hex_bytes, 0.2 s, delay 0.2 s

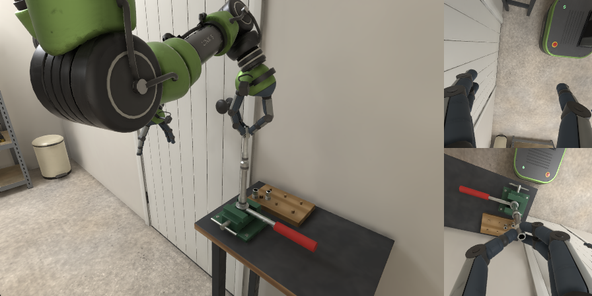R 68 199 573, -7 100 7, -94 -9 33, 3, tips 0 -9 143, 12 11 145, -12 11 145. L -244 369 861, 0 100 0, -61 0 -80, 126, tips 0 75 145, 12 -74 147, -12 -74 147. Base. Camera 485, 1 40 92, 100 -1 0

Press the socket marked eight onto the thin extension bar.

7ED80B732800800800FFF8008117FA8007F07FA8007F07F98027F7805800800800000800800800800800800800800800800800800
